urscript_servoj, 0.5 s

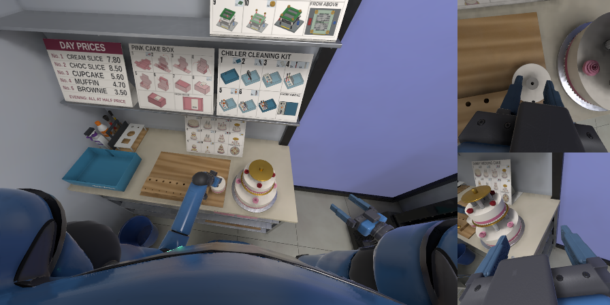R joints 78 -1 107 70 -111 -80, 331 -464 292, 81 42 -41, 46 -89 0, 94. L joints -13 -7 103 6 -66 -12, 485 102 124, 45 -20 -87, -40 -92 0, 40. Torso joints 845. Base. Camera 103 5 940, 58 4 -82, 7 -100 0
servoj([1.3692, -0.0091, 1.8735, 1.2253, -1.9302, -1.4039]) # right
rq_move(0) # right
servoj([-0.2223, -0.1250, 1.7927, 0.1054, -1.1580, -0.2040]) # left
rq_move(147) # left
set_torso([0.845])
set_base([0.000, 0.000, 0.0000])

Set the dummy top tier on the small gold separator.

servoj([1.3689, -0.0085, 1.8722, 1.2253, -1.9299, -1.4043]) # right
servoj([-0.2266, -0.1210, 1.7311, 0.1039, -1.0997, -0.2066]) # left
set_base([0.000, 0.000, -0.0002])
